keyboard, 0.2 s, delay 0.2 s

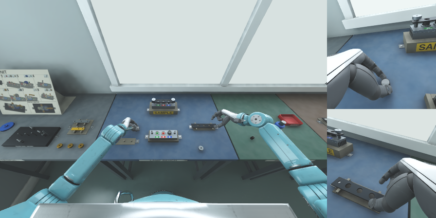R 311 548 387, -51 86 0, 0 0 100, 27, tips 15 18 124, 15 76 126, 7 44 74. L -167 590 377, 46 86 22, 43 0 -90, 8, tips 15 -28 124, 16 -59 125, 6 -44 73. Base. Head 0 48. Camera 607, 0 74 67, 100 0 0

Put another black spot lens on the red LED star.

R> x1 L> d27 r24 s10 e4 x8 middle 0 0 -1
